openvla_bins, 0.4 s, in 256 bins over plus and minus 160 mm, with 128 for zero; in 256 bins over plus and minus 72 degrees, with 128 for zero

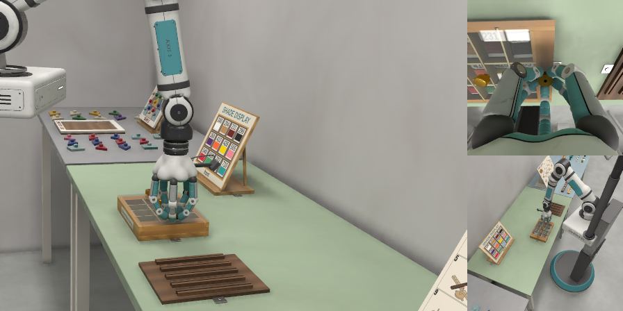R -144 139 1547, -5 98 21, -56 15 -82, 22, tips 0 -19 146, 17 -6 147, 11 16 146, -12 16 146, -18 -6 146. Base. Camera 1394, 6 -98 -21

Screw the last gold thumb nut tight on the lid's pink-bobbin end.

128 128 128 125 175 139 12 128 128 128 128 128 128 128 128 127 128 127 127 128 128 128 128 128 128
